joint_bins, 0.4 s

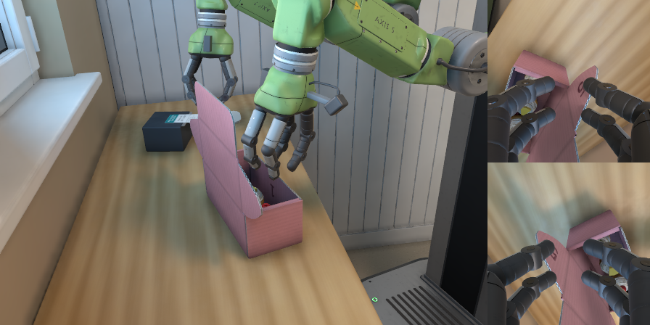R joints -1 14 73 34 64 -145 -91, 615 -165 1011, 17 11 -98, -88 47 -9, 28, tips 18 -21 147, 18 22 146, -18 21 146, -18 -22 146. L joints -1 15 69 38 64 -147 -92, 619 169 1010, 17 -9 -98, 89 43 12, 28, tips 18 22 147, 18 -22 147, -18 -22 147, -18 22 147. Torso joints 682. Base. Camera 871 718 1326, -31 -83 -46, -93 37 -6

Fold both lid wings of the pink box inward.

115 157 78 159 95 146 34 57 128 127 128 128 128 128 128 128 128 128 128 128 116 156 81 156 99 146 42 55 128 128 128 128 128 128 128 128 128 128 128 128 128 128 128 128
